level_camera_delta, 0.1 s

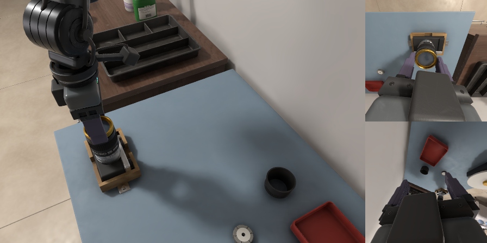R 308 334 94, -18 85 50, -48 37 -80, 94. L -170 408 345, 0 100 0, -28 0 96, 55. Base. Camera 552, -1 76 65, 100 1 0

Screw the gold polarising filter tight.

L500500500500555500492 B500500500
